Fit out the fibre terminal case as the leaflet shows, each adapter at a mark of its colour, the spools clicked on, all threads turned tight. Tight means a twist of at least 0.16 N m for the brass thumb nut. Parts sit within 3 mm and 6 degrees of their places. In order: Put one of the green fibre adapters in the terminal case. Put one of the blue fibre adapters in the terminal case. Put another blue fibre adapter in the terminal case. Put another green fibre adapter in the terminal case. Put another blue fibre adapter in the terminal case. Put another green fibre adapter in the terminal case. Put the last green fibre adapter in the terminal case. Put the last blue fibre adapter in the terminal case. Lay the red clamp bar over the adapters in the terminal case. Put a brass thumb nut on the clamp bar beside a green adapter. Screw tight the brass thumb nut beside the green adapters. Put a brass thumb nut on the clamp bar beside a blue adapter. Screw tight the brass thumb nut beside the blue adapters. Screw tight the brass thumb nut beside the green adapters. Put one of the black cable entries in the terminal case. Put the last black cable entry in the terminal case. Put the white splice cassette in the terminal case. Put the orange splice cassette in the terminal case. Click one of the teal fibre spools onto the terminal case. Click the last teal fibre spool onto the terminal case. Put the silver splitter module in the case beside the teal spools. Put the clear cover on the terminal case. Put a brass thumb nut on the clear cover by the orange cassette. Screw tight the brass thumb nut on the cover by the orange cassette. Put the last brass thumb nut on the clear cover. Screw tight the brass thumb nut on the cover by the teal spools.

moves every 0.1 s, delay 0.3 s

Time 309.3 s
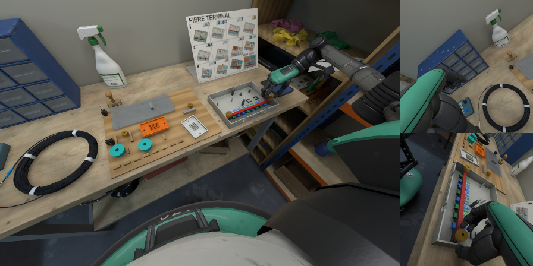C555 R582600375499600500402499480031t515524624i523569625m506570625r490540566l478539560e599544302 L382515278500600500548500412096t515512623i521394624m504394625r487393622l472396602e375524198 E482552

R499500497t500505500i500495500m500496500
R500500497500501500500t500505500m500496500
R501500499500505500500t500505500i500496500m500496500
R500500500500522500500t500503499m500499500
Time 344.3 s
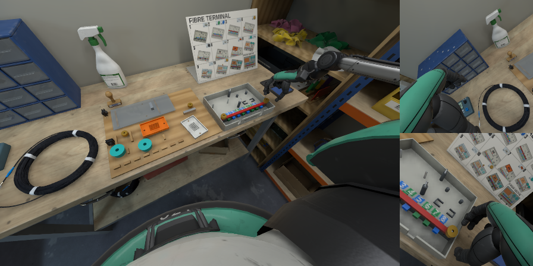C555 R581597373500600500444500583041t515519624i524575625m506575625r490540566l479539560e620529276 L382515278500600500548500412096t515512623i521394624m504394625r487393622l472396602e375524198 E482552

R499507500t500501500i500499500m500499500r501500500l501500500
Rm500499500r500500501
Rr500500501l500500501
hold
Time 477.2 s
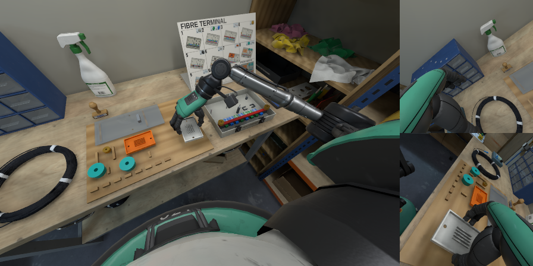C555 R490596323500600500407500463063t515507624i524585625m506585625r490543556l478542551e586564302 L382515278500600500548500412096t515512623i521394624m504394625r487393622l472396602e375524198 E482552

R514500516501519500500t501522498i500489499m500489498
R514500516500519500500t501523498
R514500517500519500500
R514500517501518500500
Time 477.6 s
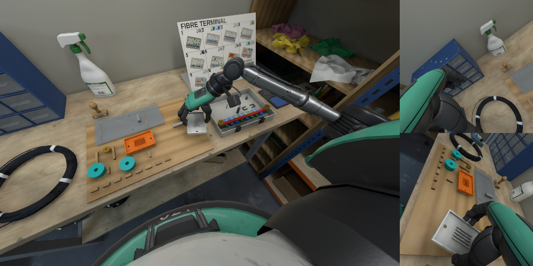C555 R497595331500600501400500493063t515507624i524585626m506585625r490543556l478542551e594562299 L382515278500600500548500412096t515512623i521394624m504394625r487393622l472396602e375524198 E482552

R514499516501518500500t501522498i499490500
R514500516500519500500
R514500516500519500500
R514499517501519500500
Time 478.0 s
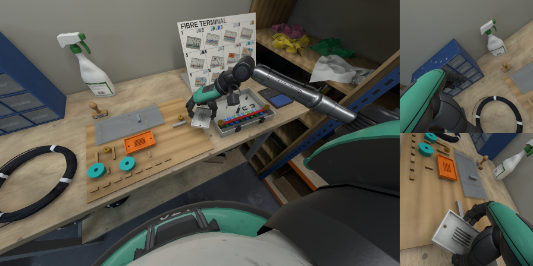C555 R502595339500600502402499519063t515507624i524585625m506585625r490543556l478542551e599559296 L382515278500600500548500412096t515512623i521394624m504394625r487393622l472396602e375524198 E482552

R514499517501518500500
R514500516501518500500e505493497
R514500516501519500500e505493497
R514500516501519500500
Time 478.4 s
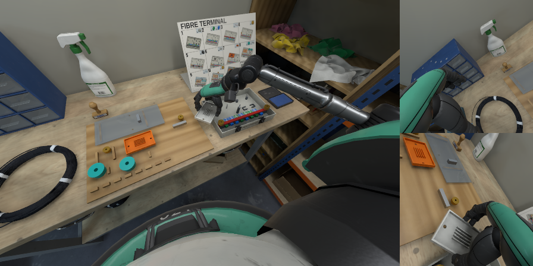C555 R508595346500600502411499546063t515507624i524585626m506585625r490543556l478542551e603557293 L382515278500600500548500412096t515512623i521394624m504394625r487393622l472396602e375524198 E482552

R514501516500519500500
R514501517500519499500
R514503517500518499500
R514505517501518499500
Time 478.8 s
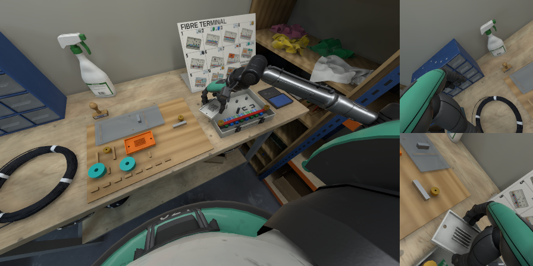C555 R514596353500600503427498568063t515507624i524585626m506585625r490543556l478542551e605555292 L382515278500600500548500412096t515512623i521394624m504394625r487393622l472396602e375524198 E482552

R513510515501517499500
R510516512501514500500
R506516507500509500500
R503508503
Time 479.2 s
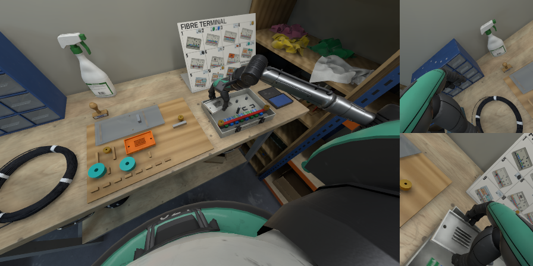C555 R519597359502600503445498583063t515507624i524585626m506585625r490543556l478542551e604556292 L382515278500600500548500412096t515512623i521394624m504394625r487393622l472396602e375524198 E482552

hold
hold
hold
R500500499500501499500
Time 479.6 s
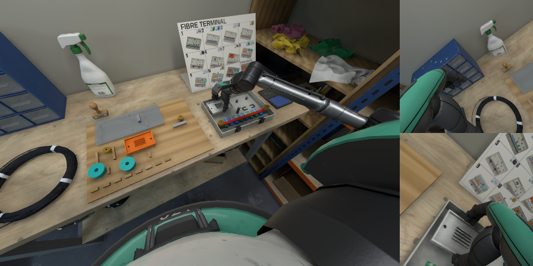C555 R522602363502600503457498590063t515507624i524585626m506585625r490543556l478542551e603558292 L382515278500600500548500412096t515512623i521394624m504394625r487393622l472396602e375524198 E482552

R500500499499502499500
R499501499
R499502500
R500504500
R501506500501500500500
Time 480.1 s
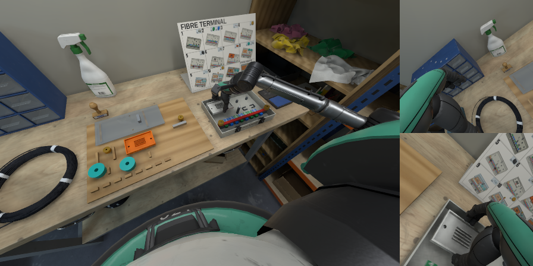C555 R522602362503600503458499591063t515507624i524585626m506585625r490543556l478542551e603558292 L382515278500600500548500412096t515512623i521394624m504394625r487393622l472396602e375524198 E482552

R501507499504500502500
R501508498506500503500
R501507498507500503500
R501507498505500502500
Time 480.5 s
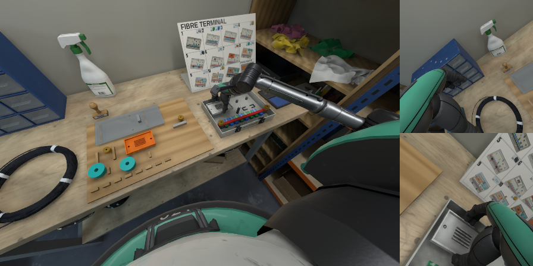C555 R522604362503600502458499591063t515507624i524585626m506585625r490543556l478542551e603559292 L382515278500600500548500412096t515512623i521394624m504394625r487393622l472396602e375524198 E482552

R500506499503500502500
R500505499
R500503500500500500500
hold
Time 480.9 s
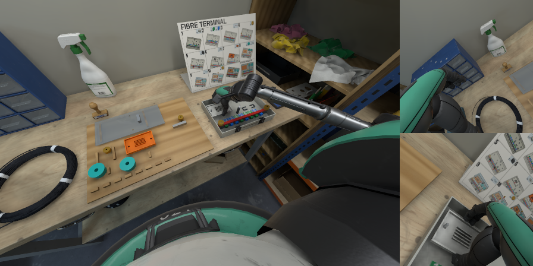C555 R522607362499599511459490591063t515507624i524585626m506585625r490543556l478542551e605559289 L382515278500600500548500412096t515512623i521394624m504394625r487393622l472396602e375524198 E482552

Rt502523498
hold
Rt502517499i500492500m500491499
R500500499t500506500i500497500m500497500
